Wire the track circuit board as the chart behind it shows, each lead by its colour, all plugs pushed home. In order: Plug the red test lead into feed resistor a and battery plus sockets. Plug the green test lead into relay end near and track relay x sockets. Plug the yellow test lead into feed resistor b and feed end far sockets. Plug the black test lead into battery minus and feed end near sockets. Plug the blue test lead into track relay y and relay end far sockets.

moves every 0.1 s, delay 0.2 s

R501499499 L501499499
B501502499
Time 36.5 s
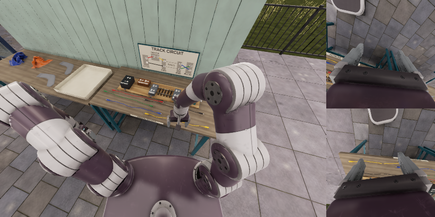C554 R522657334500600500400500500094e537542296 L384669319501600499400501501094e415554294

B504507498
B508513495
B513520493
B517528490
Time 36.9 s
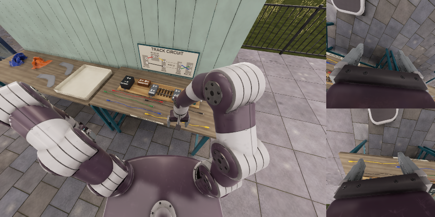C553 R521656334499600500400499500094e535542297 L384669319500600499400500501094e413554295

B521534488
R498500501 B525540485
B528544484
B531549482
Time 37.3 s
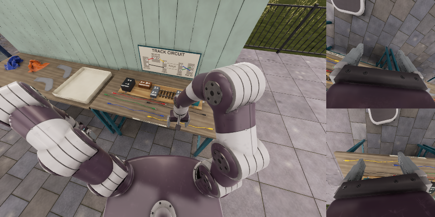C553 R521656334500600500400500500094e538542295 L384669319501600499400501501094e416554293

B533553481
B536557479
B537559478
B539561478
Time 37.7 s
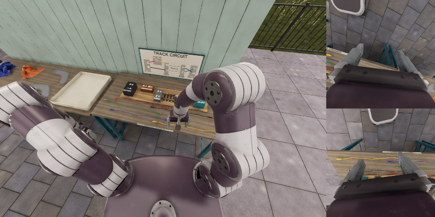C553 R521657334500600500400500500094e536542297 L384669319501600499400501501094e414554295

B539563478
B540563477
B539562477
B539561478
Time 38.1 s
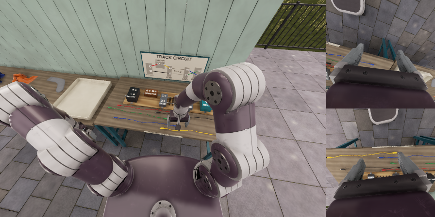C554 R522657334500600500400500500094e537542296 L384669319501600499400501501094e415554294

B537559479
B536556479
B533553480
B531549482
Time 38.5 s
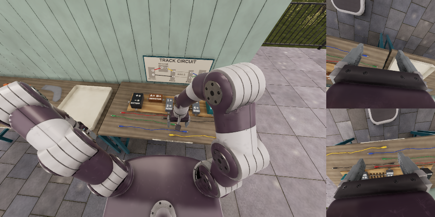C554 R522657334500600500400500500094e540542294 L384669318501600499400501501094e418554292

B528544484
B524539486
B520533488
B516526491
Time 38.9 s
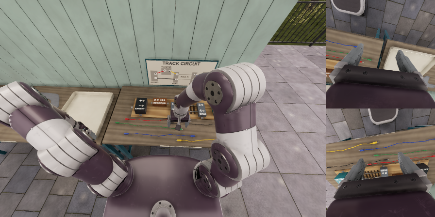C554 R522657333500600500400500500094e538542295 L385669318501600499400501501094e416554294

B512520493
B508513495
B504506498
hold
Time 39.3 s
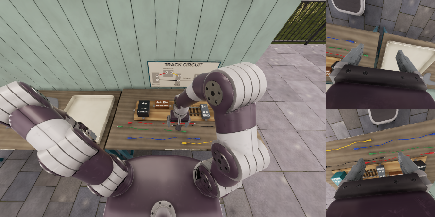C554 R522657333500600500400500500094e538542295 L385669318501600499400501501094e416554294

hold
hold
hold
hold
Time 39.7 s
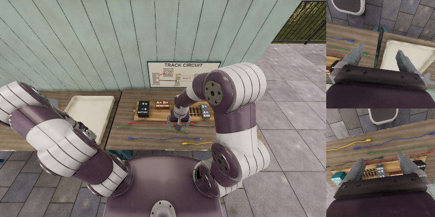C554 R521657334500600500400500500094e536542296 L384669319501600499400501501094e414554295

R503501501500502500460 L504496503500498501460
R507502502500505499460 L509492507500496502460
R511503505500509498460 L515489513500492503460
R514504508500512497471 L519489517500488504478
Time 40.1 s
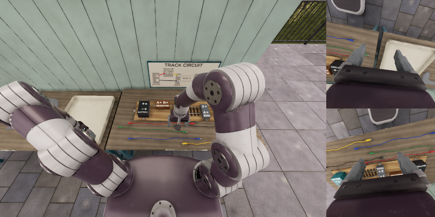C554 R523657334500600500400500504061e538542297 L386668320499600499400499498054e417553295

R516505511500515496500 L521491522500485504500
R517505514501517496500 L523493525501483504500
R517505515502518496500 L523495526501482505500
R517504516502518495500 L522498525501482505500
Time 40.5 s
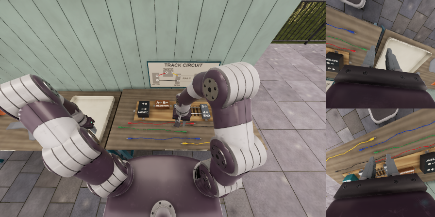C554 R528659339505600499403505524032e538545301 L393664329493600498403493478032e424551298

R517504516502518495500 L522499525501482505500
R516504517503518495500 L522499525501482504500
R516504516503518495500 L522499524501482504500
R516504516503518495500 L522499523501482504500
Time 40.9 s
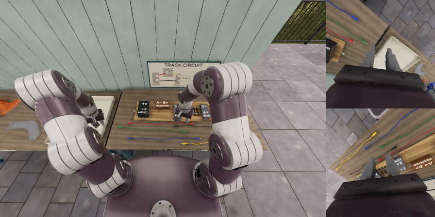C554 R535661346512599499413510549032e539548307 L402664340486599496412486454032e431552305

R516503516503518495500 L521499523502482505500
R516502516504518495500 L520499523504482505500
R516501516505518495500 L519499522506483505500
R516501516505517495500 L518499521507483505500
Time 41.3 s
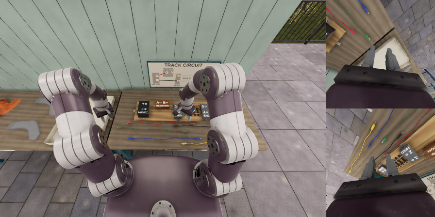C554 R540663352518598499428514568032e539551310 L410664349480598494426481435032e436554309

R516500516506517495500 L518499521507484505500
R516499517507517495500 L518499521507484505500
R516499517507517495500 L517500521507483506500
R516500517507517495500 L517503521508483506500
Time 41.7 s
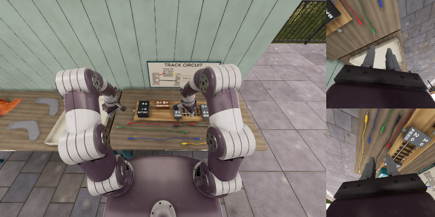C554 R547664360524597501449512585032e540554314 L417664358474596497446483418032e442556313

R516506517507517495500 L517510521508484505500
R516512516506517494500 L517516520508484505500
R516520517505517494500 L517523520507483505500
R516527517505516494500 L517527520507483504500
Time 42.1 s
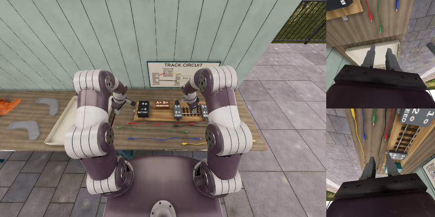C554 R554666368533594502475506597032e542560321 L425668368465594500471489405032e449563321

R515529515505515494500 L515527518507485504500
R513527512504513495500 L512523514506488504500
R509520507503509496500 L509516509505492502500
R506513504502505498500 L506510505504495501500
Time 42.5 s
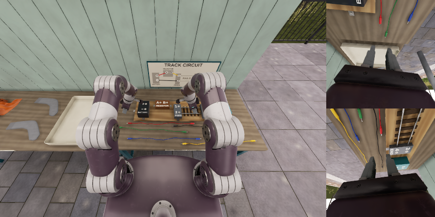C554 R560676374540592500496502600032e542570327 L430678375459591500492496400032e453573327

R502505501501502499500 L503504501502497501500
R501501499
hold
hold
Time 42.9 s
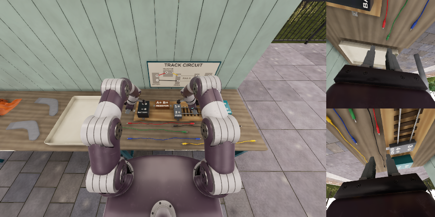C554 R562681376542591498503500600032e542577331 L433682378457590500499500400032e456579330

hold
hold
hold
R500498498 L500498498
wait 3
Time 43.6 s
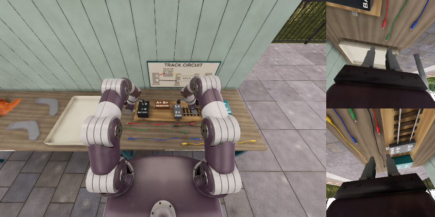C554 R562681376542591498503500600032e542576331 L433681377457591500499500400032e456578330

R500500499
R500503499e500504502 L500503499e499505501
R500509499e500510502 L500509499e499511501
R500516499e500517502 L500516499e500517502
R500521499e500521502 L500521499e500521502
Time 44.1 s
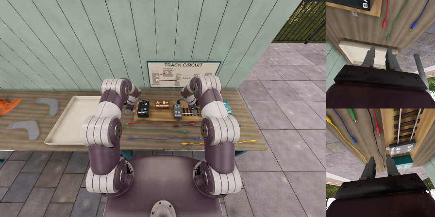C554 R562682376542591498503500600032e542577332 L433682378458591500499500400032e456579330

R500520499e500521501 L500520499e500520502
R500518499e500520501 L500518499e500519501
R500516499e500518500 L500516499e500518500
R500516498e500518500 L500516499e500518500
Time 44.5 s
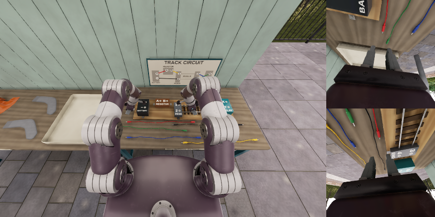C554 R562684376542591498503500600032e542578332 L433684377457590500499500400032e456580330

R500516498e500518500 L500516499e500518500
R500517499e500519501 L500516499e500518500
R500517500e500519501 L500516499e500518500
R500516499e500519501 L500516499e500518501
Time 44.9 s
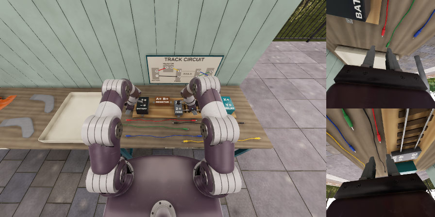C554 R562683376542591498503500600032e542578332 L433684378457591500499500400032e456580330

R500516499e500518500 L500516499e500518501
R500517499e500519501 L500517499e500519501
R500516499e500518501 L500516499e500518500
R500515499e500517500 L500515499e500518500
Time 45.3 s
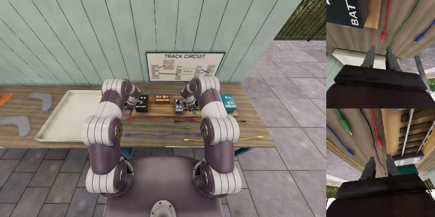C554 R562683376542591498503500600032e542577332 L433684378457590500499500400032e456579330

R500516499e500518500 L500516499e500518500
R500517498e500519500 L500517499e500519501
R500514499e500517500 L500514499e500517500
R500508499e500512499 L501508499e499513498
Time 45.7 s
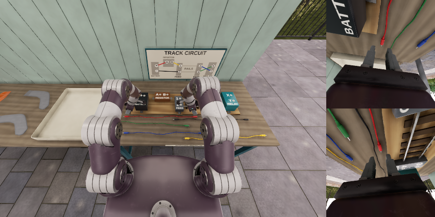C554 R562683376542591498503500600032e542578332 L432684378457591500499500400032e456580330

Le500507498
hold
hold
hold
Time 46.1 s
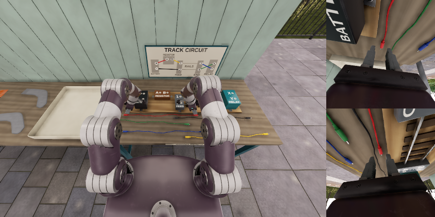C554 R562681376542591499503500600032e542576331 L433681378457590500498500400032e456579330

L500500499
R501502499501500500490 L499502498
R502506499 L497505497
R503511499500499500500 L493509496
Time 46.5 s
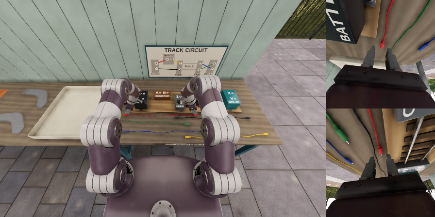C554 R562682376542591499503500600030e542576331 L433682378457591500499500400032e456579330

R504516500500497500500 L490515496500500499500
R506519500 L488518496
R507519500501498500500 L488518496
R508516499 L491516497
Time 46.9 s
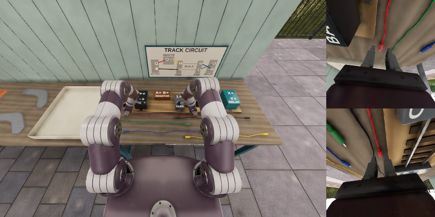C554 R563688376542591500501500600022e543581333 L429688376458591500499499400032e453583331

R506513499 L494513498
R504509499500500500500 L497509499
R501505499 L498506499
R501504499
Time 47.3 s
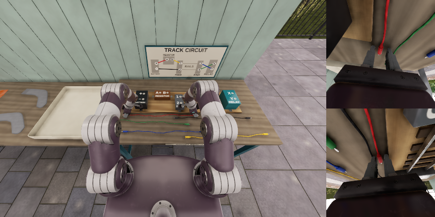C554 R566694376542591501500499600022e544585335 L426693376458591500499499400032e451586332

hold
hold
hold
R501502499500500500478 L501501500500500500468
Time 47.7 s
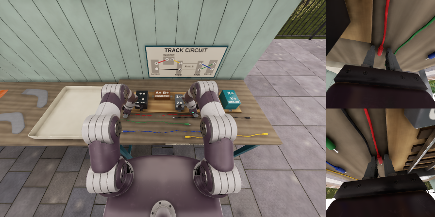C554 R566694377542591500500500600022e545586336 L426694376458591500499500400032e451587333

R500500499 L501500500
hold
L501500501
hold
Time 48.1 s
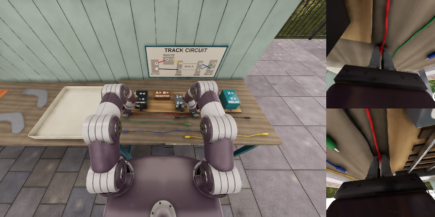C554 R566694377542591500500501600011e545586336 L426694376458591500499500400012e451587333

R500500500
R499497500 L501497499
R498492500 L502492499
R497485500502501501500 L503484499501499500500
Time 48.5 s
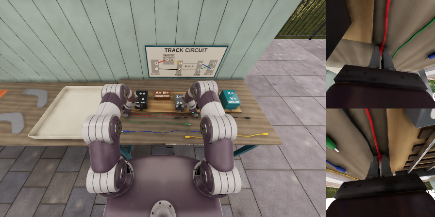C554 R566694377542591500500500600011e545585335 L426694377458591500499500400012e451588333

R496478499503502503500 L504478498502498499500
R494473500504504505500 L505473499504496496500
R493470501505507508500 L505470500505494493500
R493469503507509511500 L504468502507491491500
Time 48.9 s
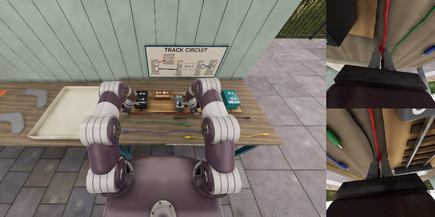C554 R564686377539592503503496600011e545578332 L428686376461592502501503400012e452580329

R493470504509510512500 L503468503509489490500
R494470504510511513500 L503468503510489488500
R494469503510511514500 L504468503510489488500
R493469504509511514500 L504468504511489488500
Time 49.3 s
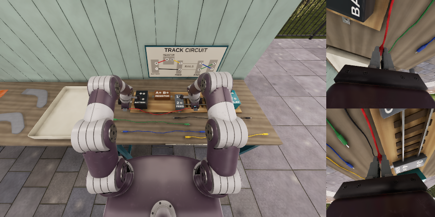C554 R561675378526596508516487598011e547569327 L429675377471596508515512402011e449571325

R493469504509511514500 L503468504511488488500
R493471505510511514500 L503469503510488488500
R493472506510511514500 L503471504510489488500
R491477507509511514500 L504475505510489488500
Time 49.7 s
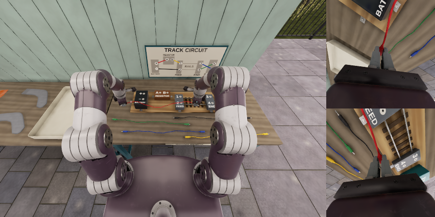C554 R558662381509598519535479591011e551559319 L431661379486597519534523409011e446561317

R489482509509511514500 L503481506510488488500
R487489511509512514500 L504488508510488488500
R486493513509512514500 L504494509510488488500
R484496513509511514500 L504497509509488488500
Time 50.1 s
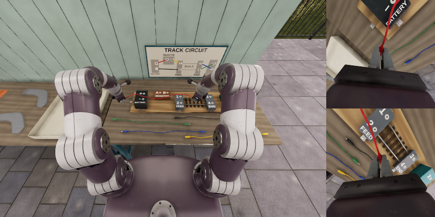C554 R554652385492594534556476579011e554553313 L433652382500594533555528421011e444555310

R483497514509511514500 L504498508509488488500
R482497515509509515500 L505497509509489487500
R480498517509507516500 L506497510509491486500
R477497519509505518500 L507498511509493485500
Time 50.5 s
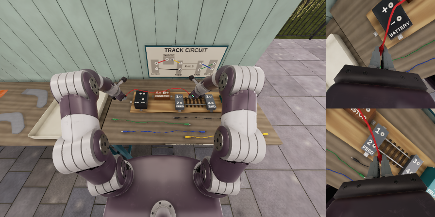C554 R547652391480586547572480566011e554555313 L435651387510588546572526436011e442556308

R475497520509503519500 L507498512509495484500
R475497521508501519500 L507496513509497483500
R474498521509500518500 L508496513509497482500
R474504521509501517500 L508499513509497483500
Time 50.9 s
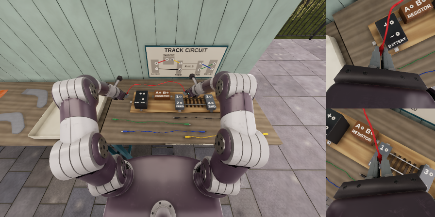C554 R538651399465575557579491561011e554560314 L437651391522580556581517444011e440560307

R474512521510501515500 L508503514510497484500
R474523523510501511500 L508510516512496485500
R474532523511502508500 L507517517513496487500
R476535520510502506500 L506522516513495490500
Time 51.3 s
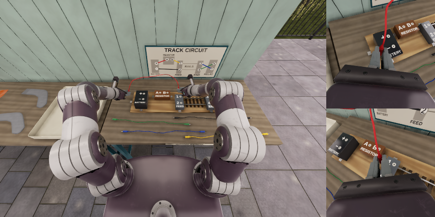C554 R528654408451558565581501559011e554571318 L440651398537564567586504449011e437568308

R480532517509502505500 L505523514512495493500
R486524511507502504500 L505519509510496495500
R491516506505501502500 L504512505507497497500
R495507502 L502506502
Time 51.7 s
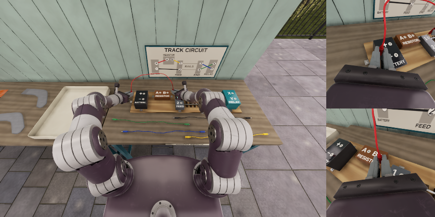C554 R519669417449544574583501556011e549594325 L443661404539545580590500456011e436585312

hold
hold
R500500498 L501499498
hold
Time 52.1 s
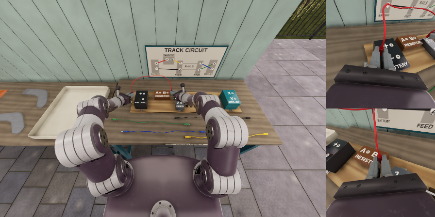C554 R517671418449542575583500556011e549597326 L443663406539543582590501457011e436588313

L501499499
hold
hold
R499499499 L501499499
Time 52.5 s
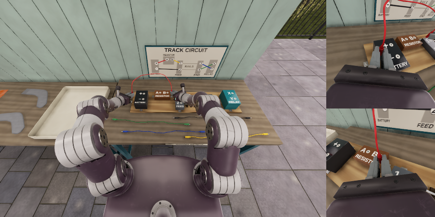C554 R517671418449542575583500557011e549597326 L443663405539543582590501457011e436588313

R495499501 L505499501
R489499504 L510500505
R480499508 L517500510
R473500511 L523500514501500499500
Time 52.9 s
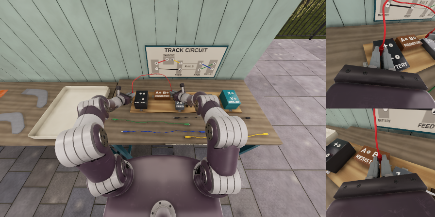C554 R515671419449542575582500557011e547597326 L445663407539543582590501457011e437588314

R468500512501501500500 L528501516501501499500
R467500512 L529501516
R470500511 L525501514
R475502509 L521502511
